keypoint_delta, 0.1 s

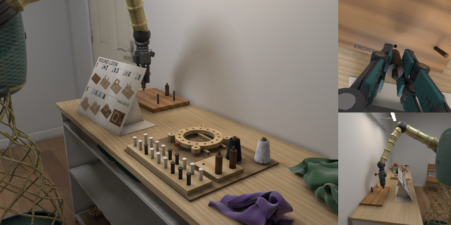R -139 381 1650, 0 100 0, 55 0 -83, 18. Base. Camera 521, 0 33 95, 100 1 0

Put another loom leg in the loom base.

R501501497505501493496500507 B500500500
